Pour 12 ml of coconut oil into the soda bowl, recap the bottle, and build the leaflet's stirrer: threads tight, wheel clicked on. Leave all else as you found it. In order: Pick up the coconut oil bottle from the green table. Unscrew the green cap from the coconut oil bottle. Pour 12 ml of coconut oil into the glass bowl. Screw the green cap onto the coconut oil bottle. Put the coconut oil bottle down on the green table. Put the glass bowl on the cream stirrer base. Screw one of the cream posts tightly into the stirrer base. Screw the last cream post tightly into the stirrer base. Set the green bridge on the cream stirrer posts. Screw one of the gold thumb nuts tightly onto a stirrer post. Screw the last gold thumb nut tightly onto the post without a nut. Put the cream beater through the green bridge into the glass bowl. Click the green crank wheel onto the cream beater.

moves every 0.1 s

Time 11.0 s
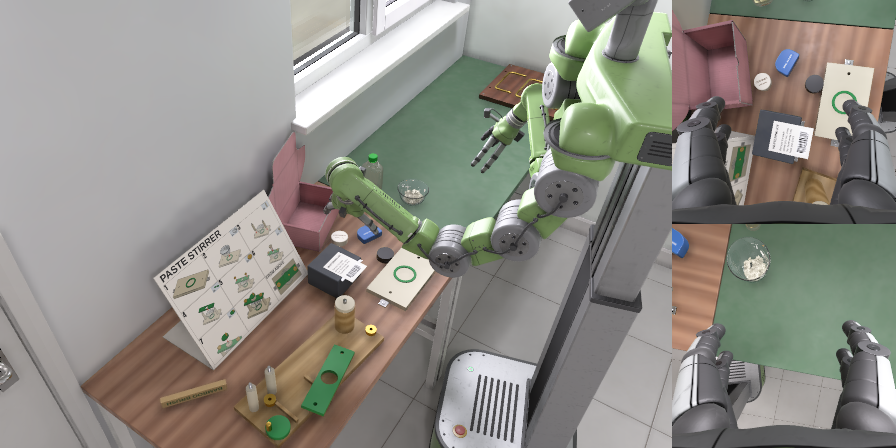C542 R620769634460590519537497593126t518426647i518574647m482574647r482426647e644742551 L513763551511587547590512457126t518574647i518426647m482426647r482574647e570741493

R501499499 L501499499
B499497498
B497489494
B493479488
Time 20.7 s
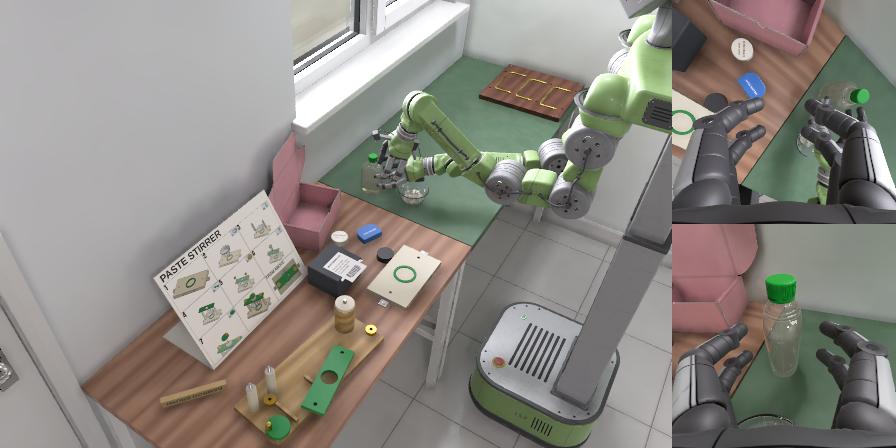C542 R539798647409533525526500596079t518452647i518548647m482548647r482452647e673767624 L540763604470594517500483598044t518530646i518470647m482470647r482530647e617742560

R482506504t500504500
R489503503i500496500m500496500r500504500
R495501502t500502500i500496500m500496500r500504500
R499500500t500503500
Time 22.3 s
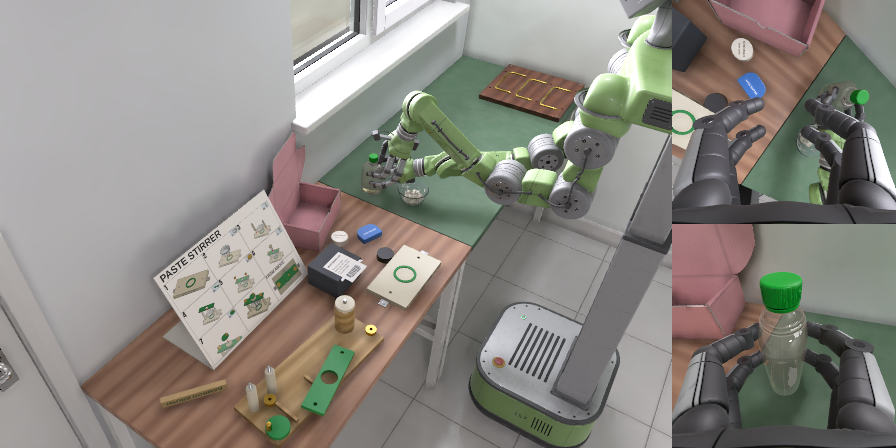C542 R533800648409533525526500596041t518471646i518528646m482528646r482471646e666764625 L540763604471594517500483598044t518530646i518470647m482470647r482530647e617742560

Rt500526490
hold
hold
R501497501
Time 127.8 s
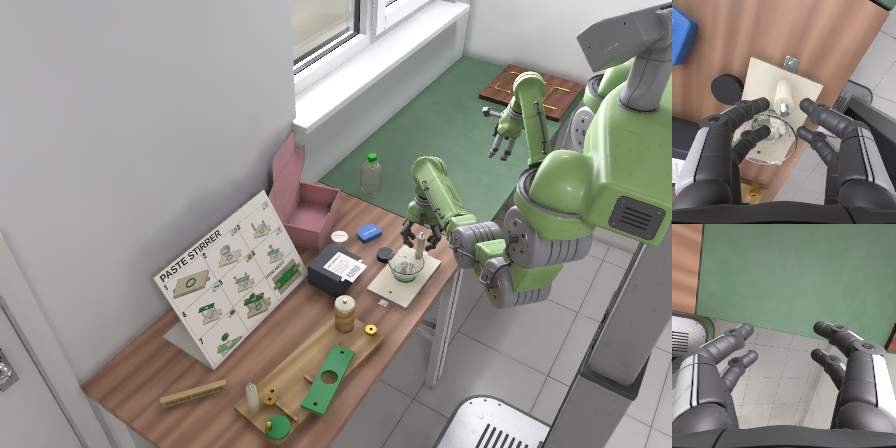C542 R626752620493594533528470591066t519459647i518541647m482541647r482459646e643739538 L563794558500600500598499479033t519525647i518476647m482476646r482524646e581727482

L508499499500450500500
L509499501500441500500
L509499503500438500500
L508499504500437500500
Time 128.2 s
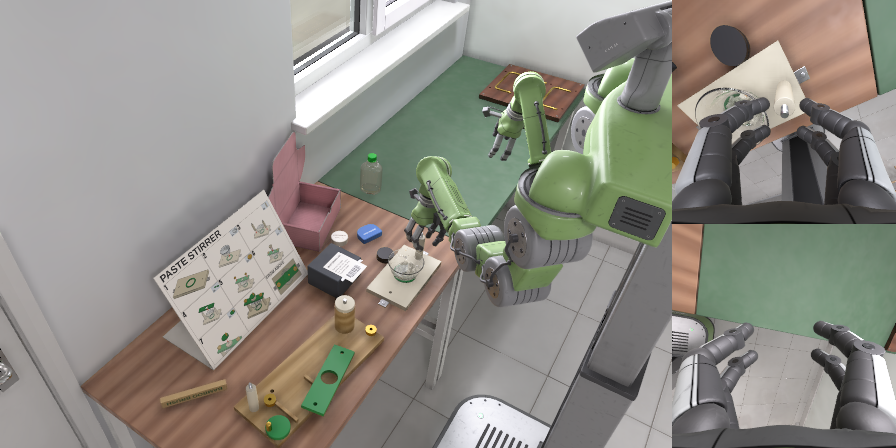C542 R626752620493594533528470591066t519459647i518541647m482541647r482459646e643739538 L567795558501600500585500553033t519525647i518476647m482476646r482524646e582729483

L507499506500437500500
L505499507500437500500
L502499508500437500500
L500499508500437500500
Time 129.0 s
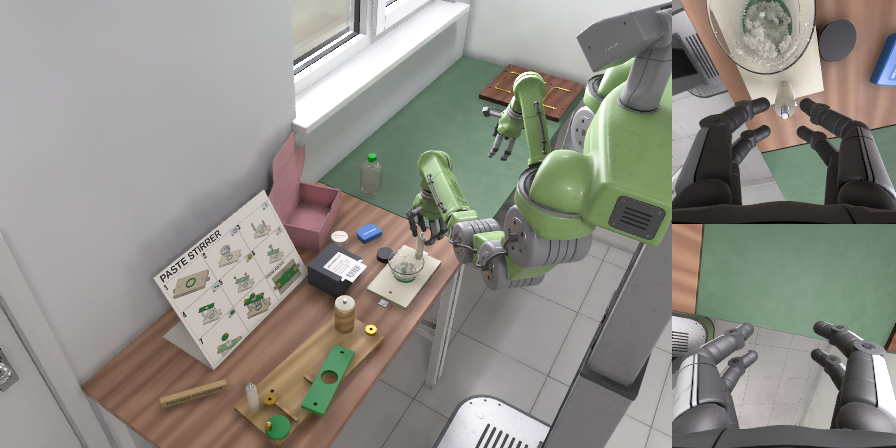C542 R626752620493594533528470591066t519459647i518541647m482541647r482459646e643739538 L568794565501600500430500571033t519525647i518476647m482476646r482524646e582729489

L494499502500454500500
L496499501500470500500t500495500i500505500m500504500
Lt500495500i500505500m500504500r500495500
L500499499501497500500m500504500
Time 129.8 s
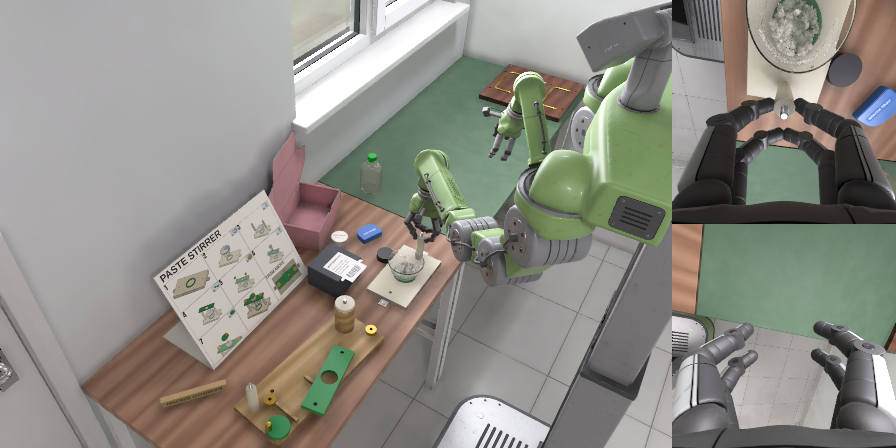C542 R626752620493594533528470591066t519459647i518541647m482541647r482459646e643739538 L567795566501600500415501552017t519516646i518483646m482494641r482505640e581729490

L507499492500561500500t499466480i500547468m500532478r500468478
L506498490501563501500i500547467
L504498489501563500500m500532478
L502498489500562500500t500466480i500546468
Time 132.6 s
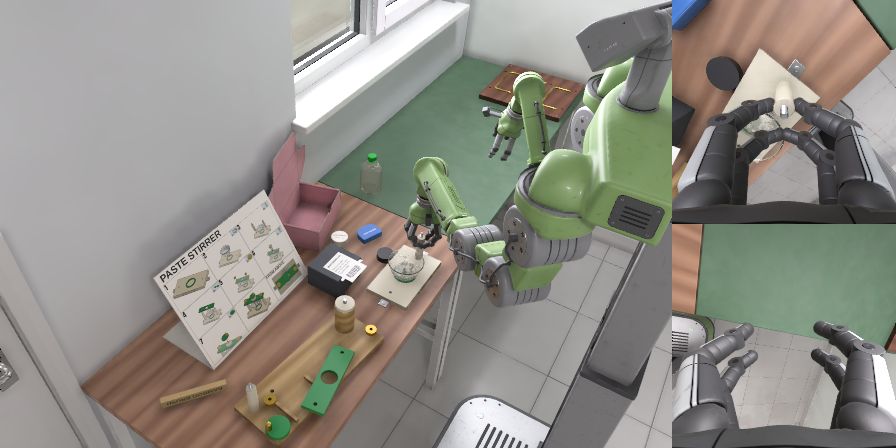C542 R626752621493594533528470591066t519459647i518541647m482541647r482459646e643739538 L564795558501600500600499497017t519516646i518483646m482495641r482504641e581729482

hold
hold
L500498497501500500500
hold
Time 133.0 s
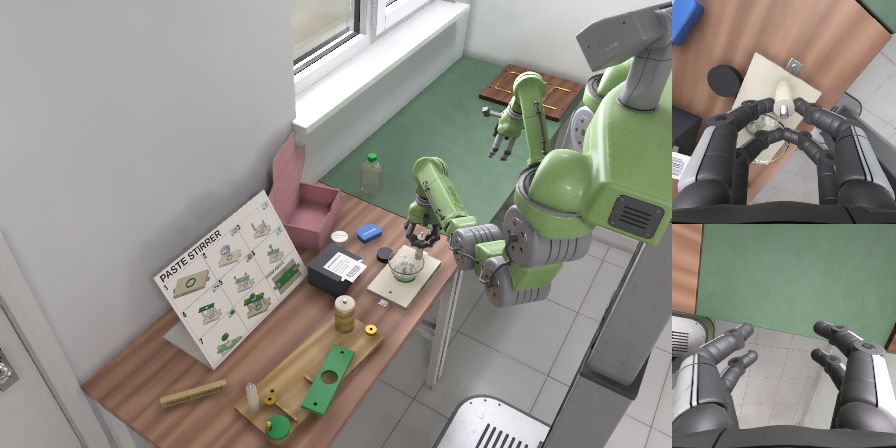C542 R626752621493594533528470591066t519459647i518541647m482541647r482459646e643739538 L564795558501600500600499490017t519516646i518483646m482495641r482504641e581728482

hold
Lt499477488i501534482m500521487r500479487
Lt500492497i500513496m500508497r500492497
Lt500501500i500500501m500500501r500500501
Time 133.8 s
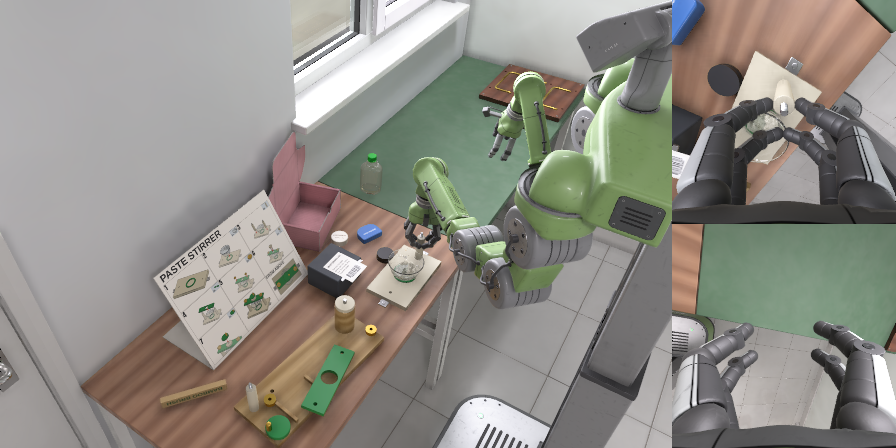C542 R626752620493594533528470591066t519459647i518541647m482541647r482459646e643739538 L564794557501600500600499490022t519519646i518480647m482492642r482507642e581729482

Lt499507501i500494500m500488503r500513503
Lt499505500i500495500m500487503r500513503
Lt499501500i500498500m500490503r500511503
Lm500494502
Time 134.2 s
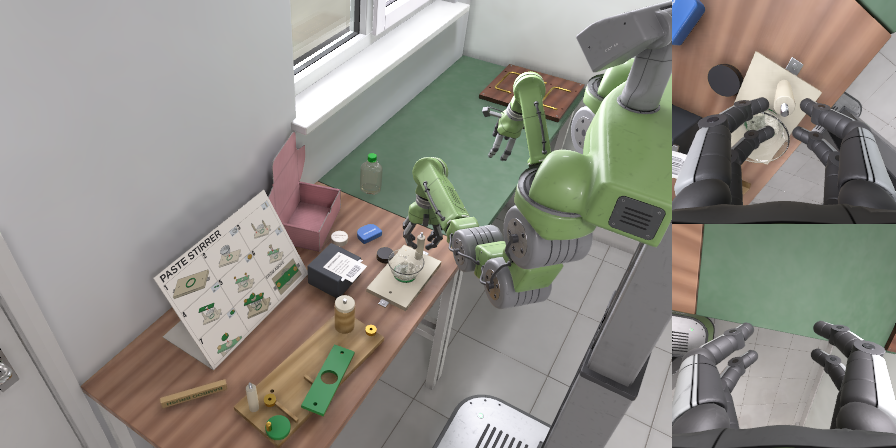C542 R626752620493594533528470591066t519459647i518541647m482541647r482459646e643739538 L564794557501600500600499490034t519525646i518475646m482481645r482519645e581728482

Lm500496501
Lr500502501
hold
hold
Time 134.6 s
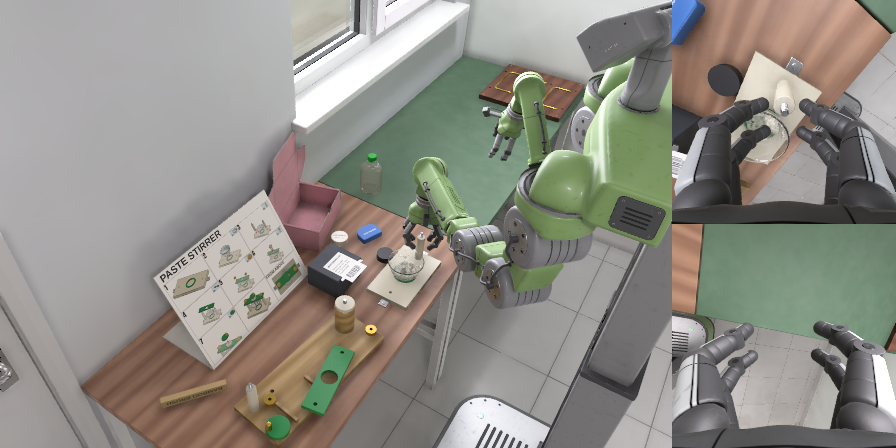C542 R626752620493594533528470591066t519459647i518541647m482541647r482459646e643739538 L564794557501600500600499490033t518524646i518475647m482476646r482523646e581729482

Lr500501500
L501499499500497500500
L503499499500481500500
L506499500500463500500
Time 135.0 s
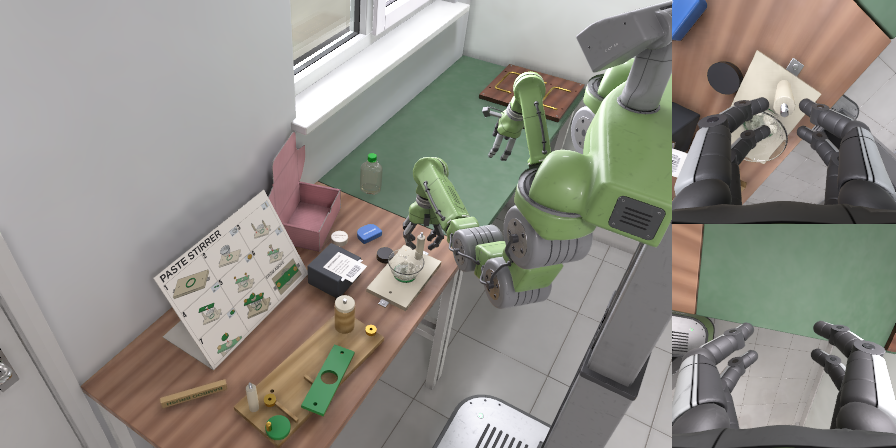C542 R626752620493594533528470591066t519459647i518541647m482541647r482459646e643739538 L564794558501600500600499501033t518524646i518475647m482476646r482524646e581729482

L508500501500449500500
L509500502500441500500
L508499504500438500500
L507498506500438500500t500498500i500503500m500502500r500498500
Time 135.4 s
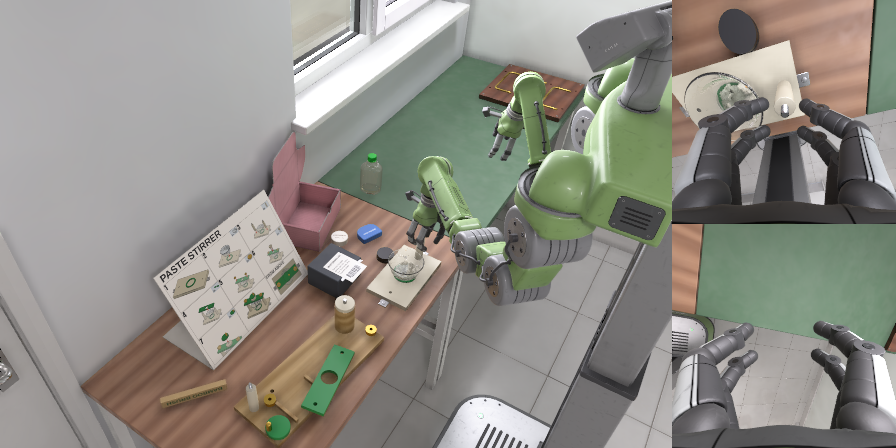C542 R626752620493594533528470591066t519459647i518541647m482541647r482459646e643739538 L568794559500600500570500571033t518524646i518475647m482476646r482525646e582731483

L504499506500443500500t500496500i500505500m500504500r500495500
L502499505500451500500
L501499503500470499500t500496500i500505500m500504500r500495500
Lt500496500i500505500m500504500r500495500
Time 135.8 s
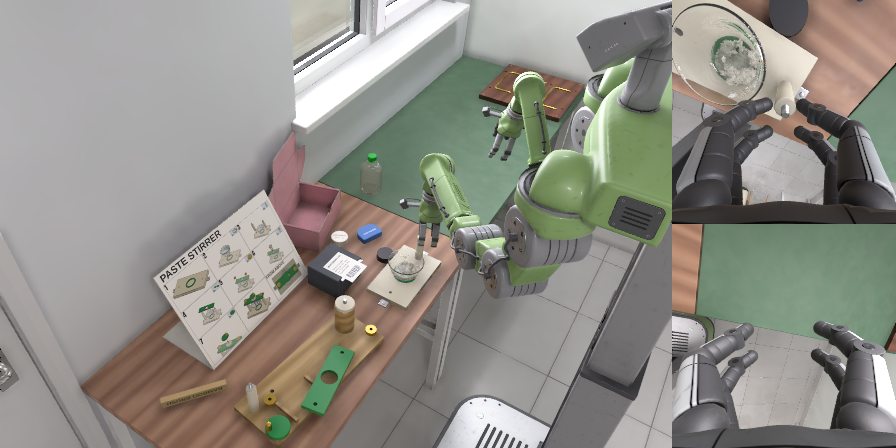C542 R626752620493594533528470591066t519459647i518541647m482541647r482459646e643739538 L569794561500600500514500599025t518520646i518479647m482479646r482521646e583731485

L500499499500498500500t500499500i500501500m500501500r500499500
Lt500492497i500513495m500512496r500488495
Lt500482492i500527487m500525488r500475488
Lt500473486i500538478m500536479r500464479
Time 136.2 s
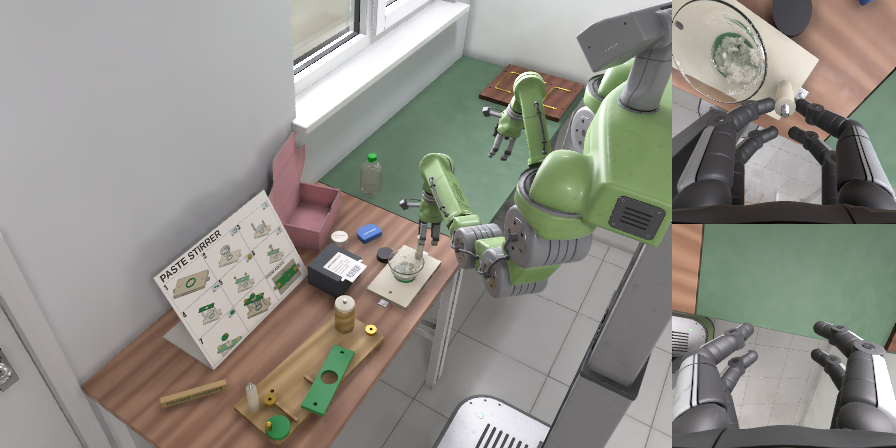C542 R626752620493594533528470591066t519459647i518541647m482541647r482459646e643739538 L569795562500600500509500600019t518518646i518483646m482490643r482509642e582731486

Lt500468481i500543471m500534476r500466476
Lt500468481i500543470
Lt500466480i500545468m500532477r500469477
hold
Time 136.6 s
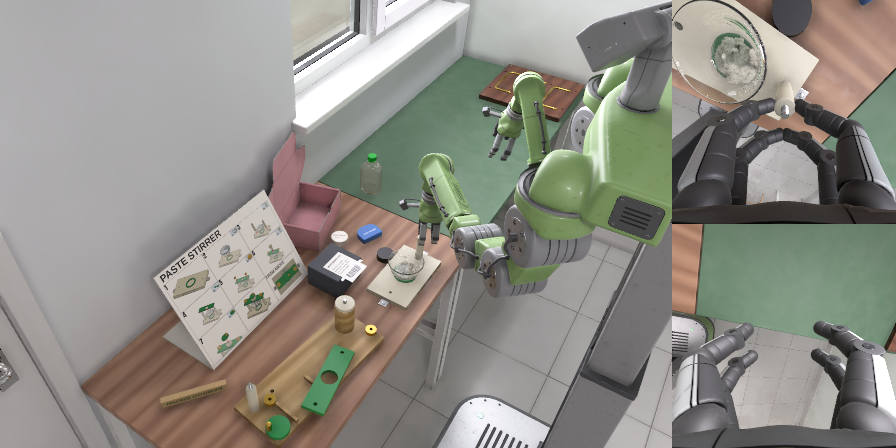C542 R626752620493594533528470591066t519459647i518541647m482541647r482459646e643739538 L569795562501600500509500600017t518517645i518484645m482495641r482504640e582731486

L501498498
hold
L501498498501502500500
L501498497501511500500
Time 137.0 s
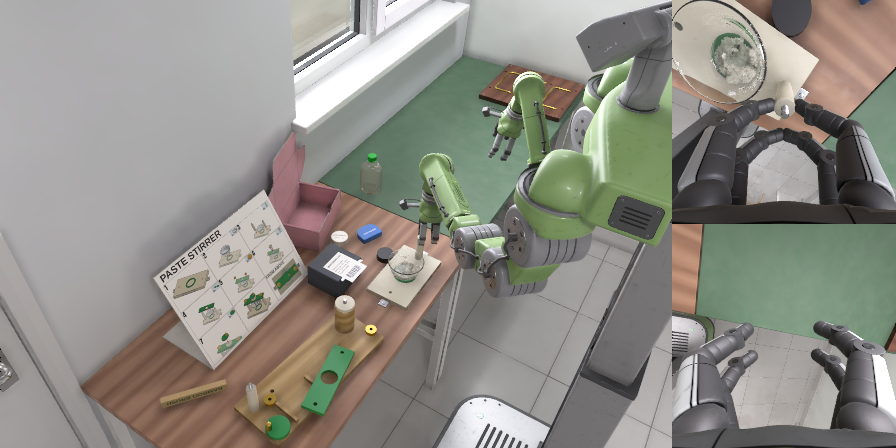C542 R626752620493594533528470591066t519459647i518541647m482541647r482459646e643739538 L569795562501600500510500599017t518517645i518484645m482495641r482504640e583731485

L500498495500520500500
L500498494500526500500
L500499494500525500500
L500499496500516500500
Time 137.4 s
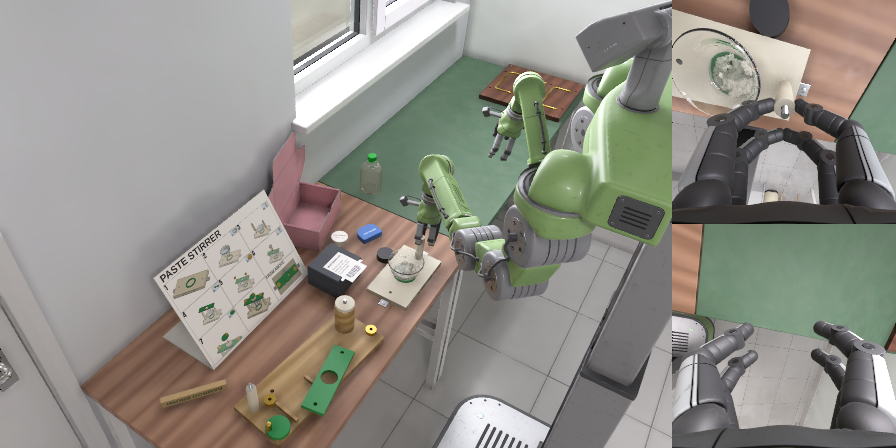C542 R626752620493594533528470591066t519459647i518541647m482541647r482459646e643739538 L568795560501600500541500591017t519517645i518484645m482495641r482504640e582731484

hold
hold
L501498498501500500500
hold
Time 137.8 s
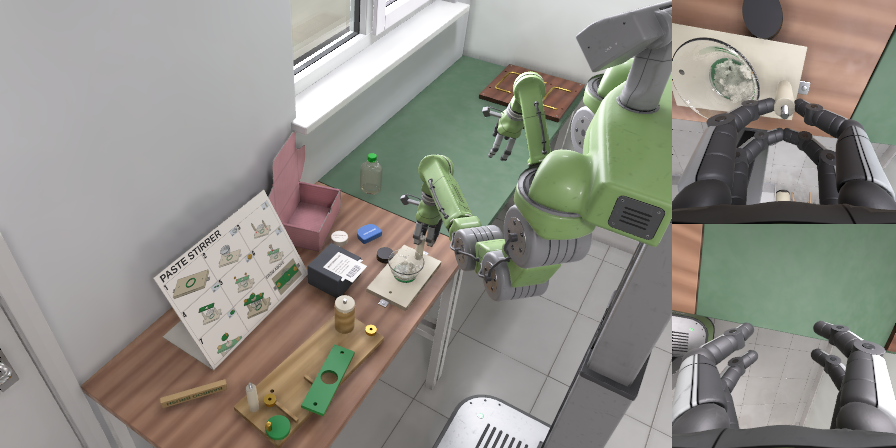C542 R626752620493594533528470591066t519459647i518541647m482541647r482459646e643739538 L568795560501600500546500589017t519517645i518484645m482495641r482504640e582731484

hold
L500498497500511501500
L499499495500522501500
L498499495500527500500
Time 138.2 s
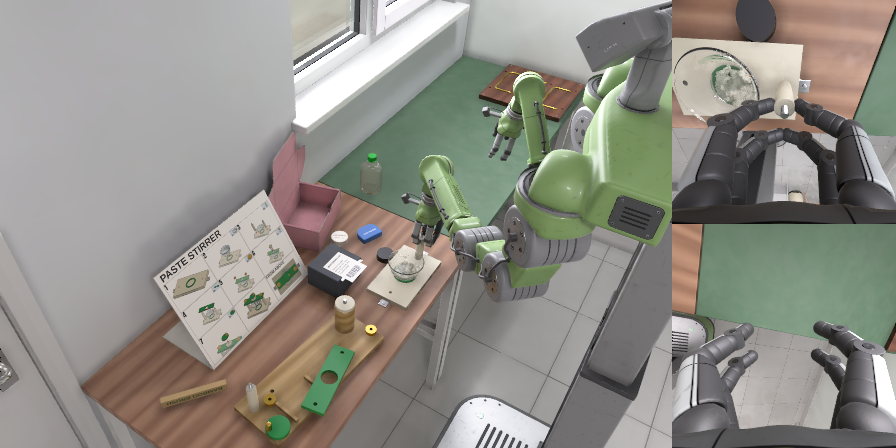C542 R626752620493594533528470591066t519459647i518541647m482541647r482459646e643739538 L568795560500600500559500581017t519516645i518484645m482495641r482504640e583731483

L498498495500525500500
L499498496501516500500
hold
hold
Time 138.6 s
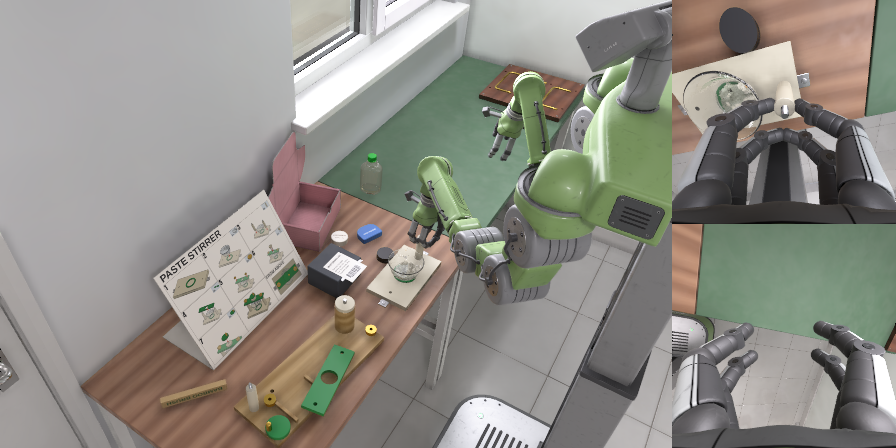C542 R626752621493594533528470591066t519459647i518541647m482541647r482459646e643739538 L567795559500600500576500565017t519517645i518484645m482495641r482504640e582731482

L501498498500500500500
hold
hold
L500499497500510500500
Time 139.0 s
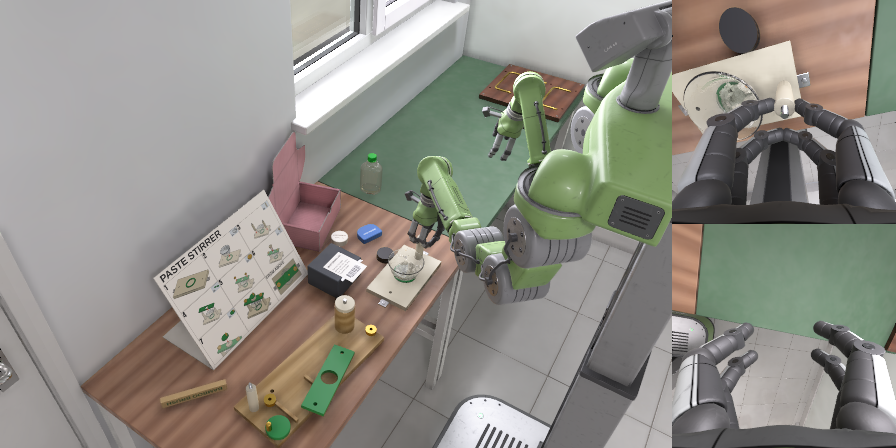C542 R626752620493594533528470591066t519459647i518541647m482541647r482459646e643739538 L567795559501600500576500565017t519517645i518484645m482495641r482504640e582730483

L498499496500521500500
L497499496501526500500
L497499496501525500500
L498498497500516500500
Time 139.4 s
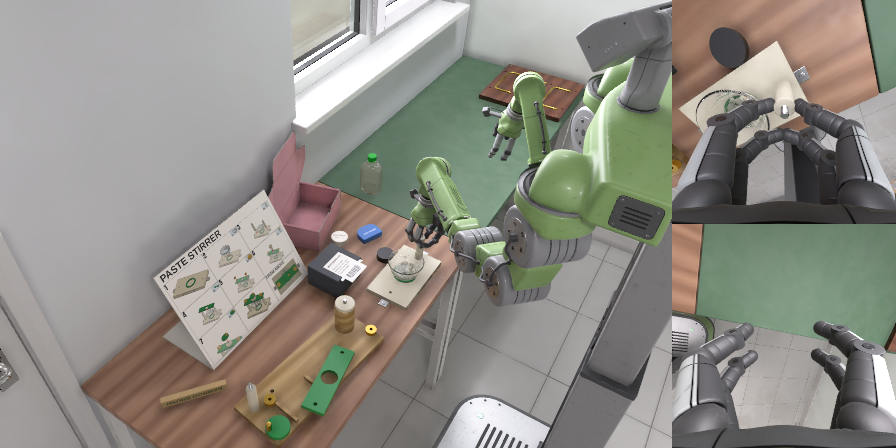C542 R626752620493594533528470591066t519459647i518541647m482541647r482459646e643739538 L566795558500600500593499537017t519516645i518484645m482495641r482504640e582730482

L500498497500507500500
hold
hold
L499499497500510500500
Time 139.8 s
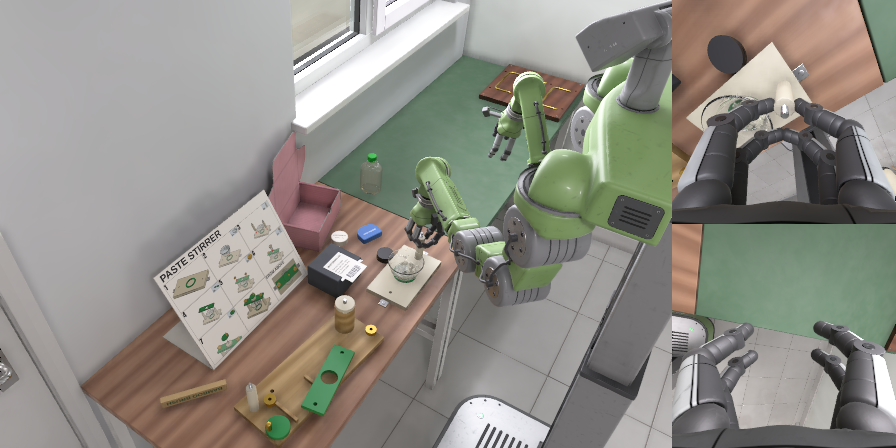C542 R626752621493594533528470591066t519459647i518541647m482541647r482459646e643739538 L566795558500600500595500531017t519516645i518484645m482495641r482504640e582730482

L497499497500521500500
L496499497501526500500
L497499498501525500500
L498499498500517500500
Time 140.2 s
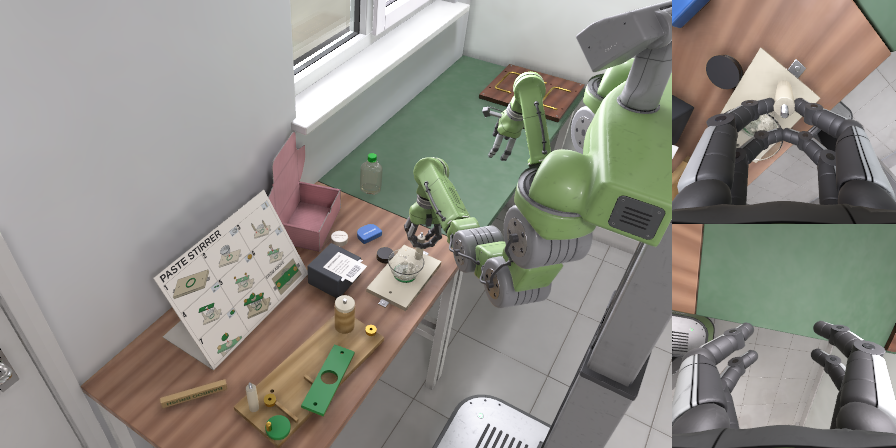C542 R626752620493594533528470591066t519459647i518541647m482541647r482459646e643739538 L564795558500600500600500500017t520516645i518484645m482495641r482504640e581729482

hold
hold
hold
L499499499501509500500t498467481i501546468
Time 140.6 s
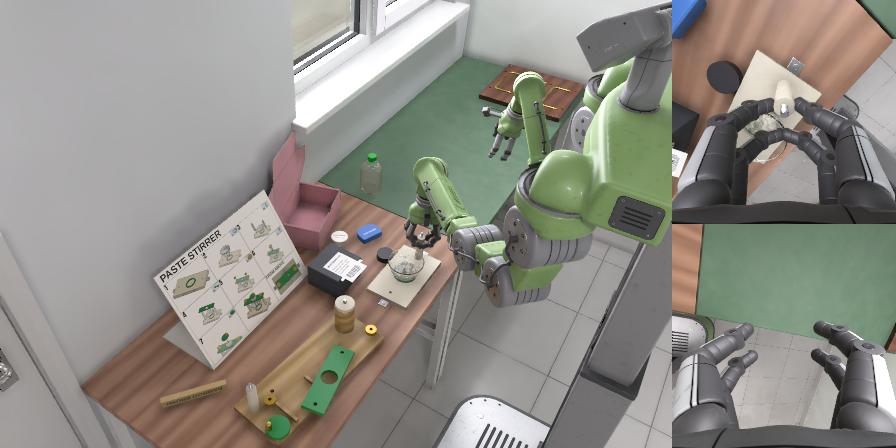C542 R626752620493594533528470591066t519459647i518541647m482541647r482459646e643739538 L564795557500600500600500495016t520516645i518484645m482495641r482504640e581729482

L498499499501515500500i501546468
L498498499500513500500i501546468
Li502546469
Li502546469
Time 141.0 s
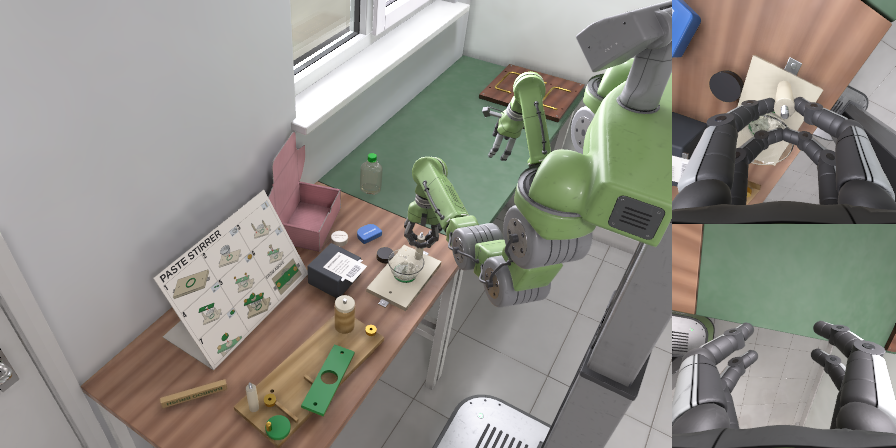C542 R626752621493594533528470591066t519459647i518541647m482541647r482459646e643739538 L563795558500600500598500481016t520516645i518484645m482495641r482504640e581728483

Li502546469
Lt498474487i502537479m500525484r500475484
Lt499491497i501514495m500509496r500491496
Lt500501500i500500501m500500501r500500501
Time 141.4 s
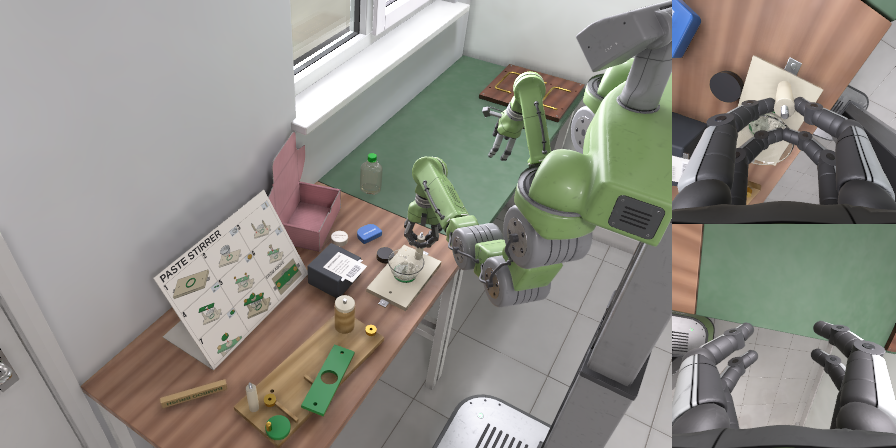C542 R626752620493594533528470591066t519459647i518541647m482541647r482459646e643739538 L563795558500600500598500481017t520517645i518484646m482494641r482505641e581728483

L501499497t500501500i500499500m500499500r500501500
Lt500501499i500499499m500499499r500501499
Lt500501499i500499499m500499499r500501499
Lt500506500i500495500m500492501r500508501
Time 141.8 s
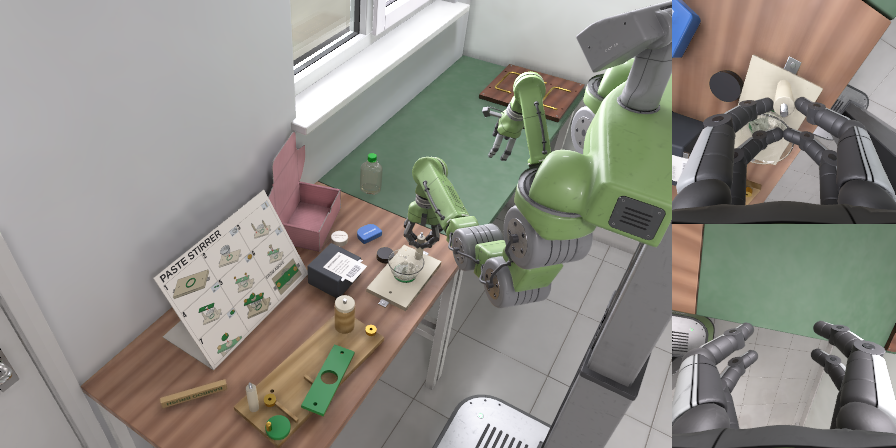C542 R626752620493594533528470591066t519459647i518541647m482541647r482459646e643739538 L564795558500600500598500480022t520519645i518481646m482492641r482507641e581728482

Lt499508501i500493500m500487503r500514503
Lt499506501i500493500m500486504r500515504
L500499499t498502501i500496501m500489504r500512504
Lm500493503r500508503
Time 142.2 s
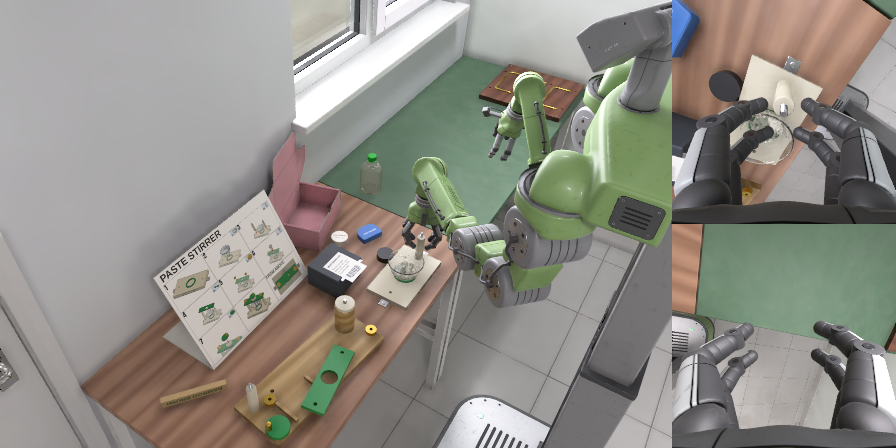C542 R626752620493594533528470591066t519459647i518541647m482541647r482459646e643739538 L564795558500600500598500480036t519526646i518474646m482479645r482521645e581728482

Lm500496501
Li500501500
hold
Lm500499500r500501500
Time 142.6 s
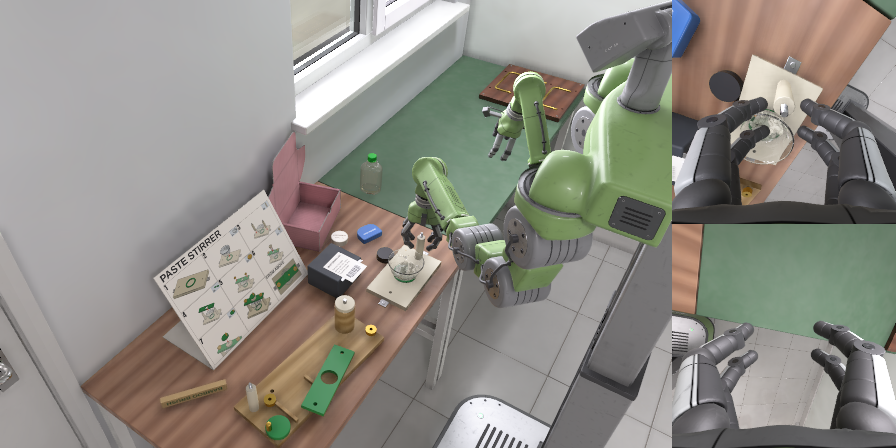C542 R626752620493594533528470591066t519459647i518541647m482541647r482459646e643739538 L564795558500600500598500480036t518525646i518474647m482475646r482525647e581728482

hold
L500496499
L500492499
L500486498
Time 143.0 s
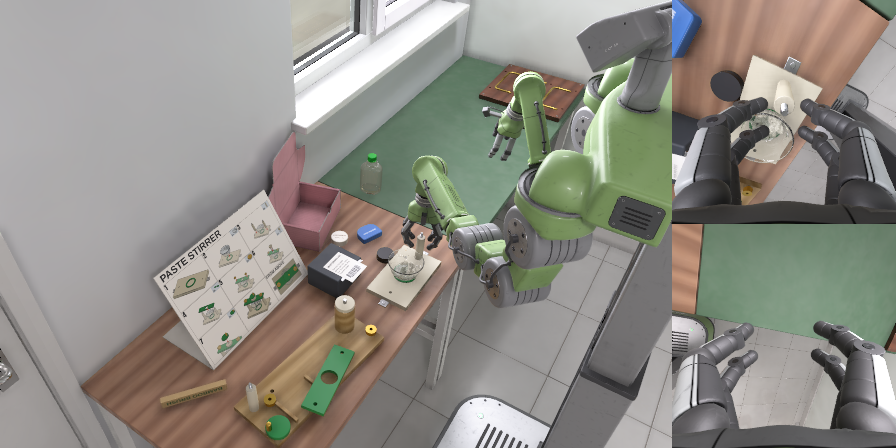C542 R626752620493594533528470591066t519459647i518541647m482541647r482459646e643739538 L563793558500600500598500480035t518525646i518474647m482475646r482526647e581728482

L500481497
L497478495501497500500
L492478492503492500500
L484483484505485501500
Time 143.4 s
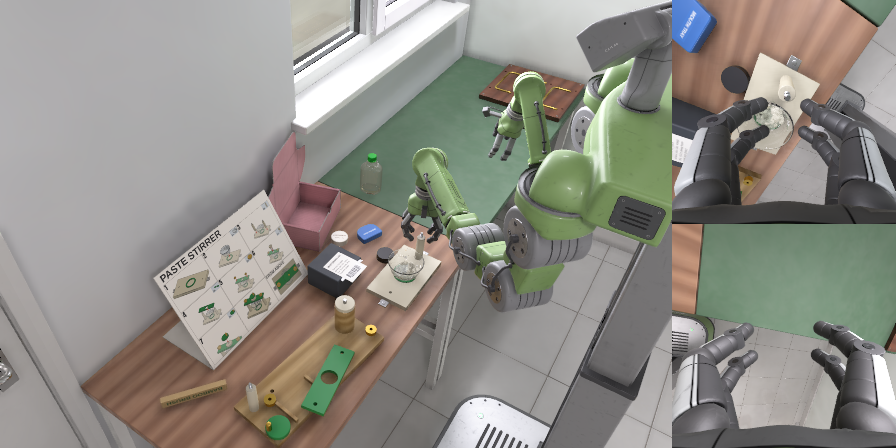C542 R626752620493594533528470591066t519459647i518541647m482541647r482459646e643739538 L563786557500600501599500483035t518525646i518474647m482475646r482526647e580727480

L476489476506478501500
L470495468508471501500
L466498464509467501500
L464500462510465501500
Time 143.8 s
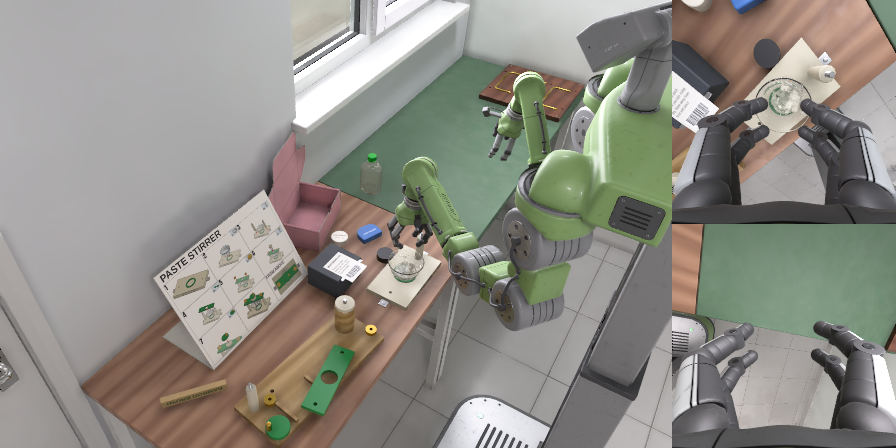C542 R626752620493594533528470591066t519459647i518541647m482541647r482459646e643739538 L550782545496599513597501523035t518525646i518474647m482475646r482526647e580733466

L464499463510465500500
L465499463510466500500
L465499463509466500500
L466499462508466499500
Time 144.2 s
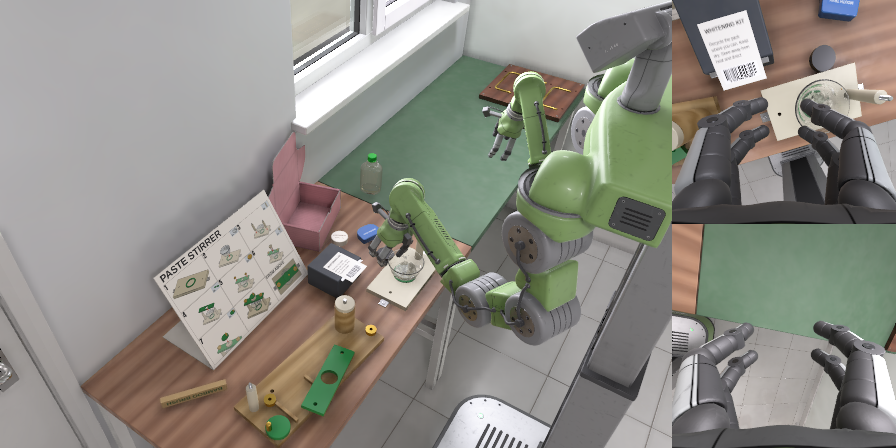C542 R626752620493594533528470591066t519459647i518541647m482541647r482459646e643739538 L535782531488597523575494566035t518525646i518474647m482475646r482526647e581739452

L466498462508466499500
L466497462508466498500
L466497462507466497500
L466497462506466497500
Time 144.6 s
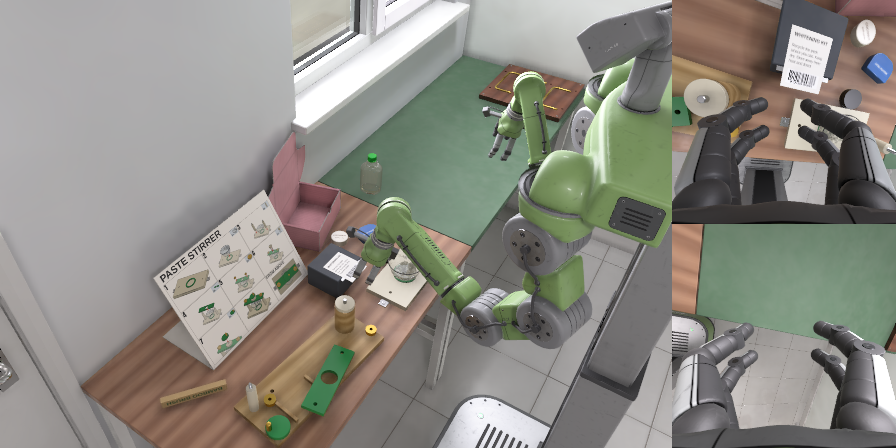C542 R626752620493594533528470591066t519459647i518541647m482541647r482459646e643739538 L520781516479594526535482592035t518525646i518474647m482475646r482526647e583742444

L466498462505466496500
L466498462505466496500
L466498462505466496500
L467498462505466496500
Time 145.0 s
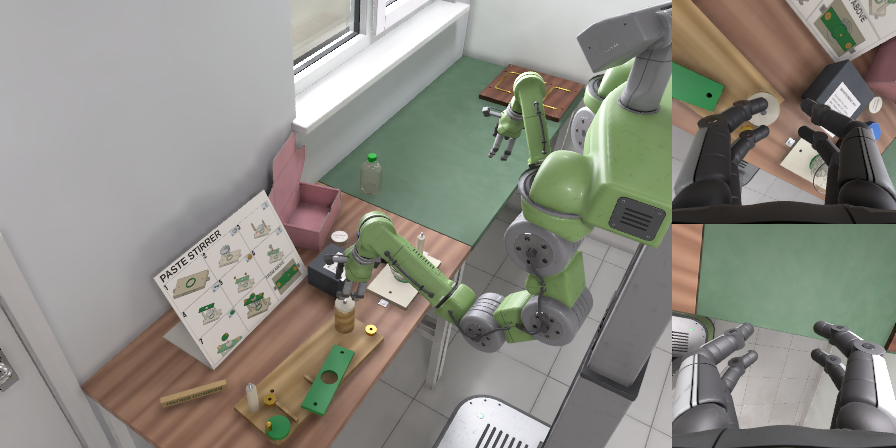C542 R626752620493594533528470591066t519459647i518541647m482541647r482459646e643739538 L506780500474594522487474596035t518525646i518474647m482475646r482526647e581743441

L467498462505466496500
L467498461505466496500
L466499461506466495500
L466499462505466495500
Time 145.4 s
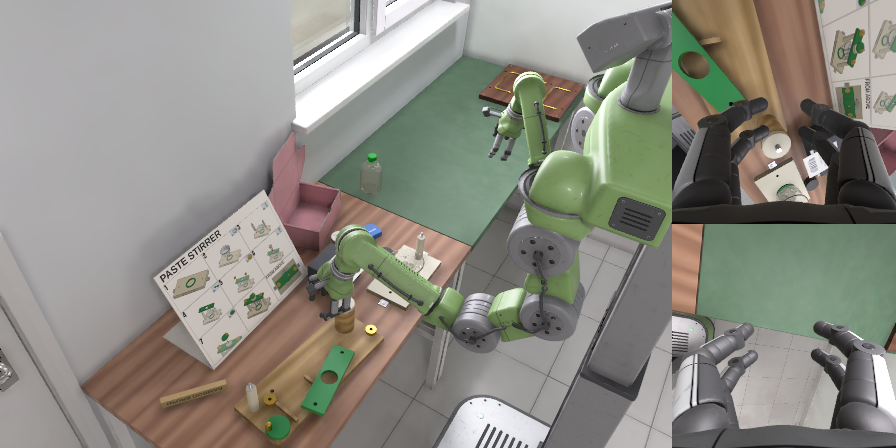C542 R626752620493594533528470591066t519459647i518541647m482541647r482459646e643739538 L492780484471594516442469575035t518525646i518474647m482475646r482526647e576743441

L466500462504466494500
L466500462504466493500
L466500462504466492500
L466502462503466491500
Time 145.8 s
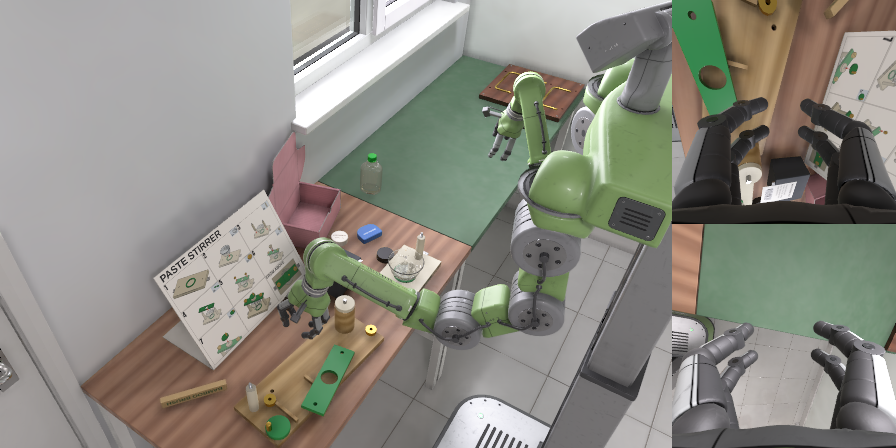C542 R626752620493594533528470591066t519459647i518541647m482541647r482459646e643739538 L479780471474596510414472542035t518525646i518474647m482475646r482526647e564740441

L466502462502466491500
L466503463502466491500
L466504463502466490500
L466505463502466490500
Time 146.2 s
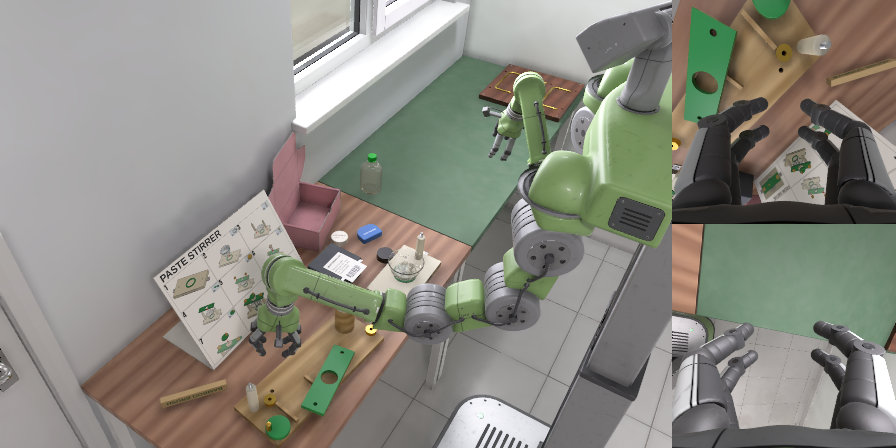C542 R626752620493594533528470591066t519459647i518541647m482541647r482459646e643739538 L463782454487599503401487489035t518525646i518474647m482475646r482526647e547734440

L467506465501467491500
L472505470500471492500
L478504477500478494500
L487502486500486497500
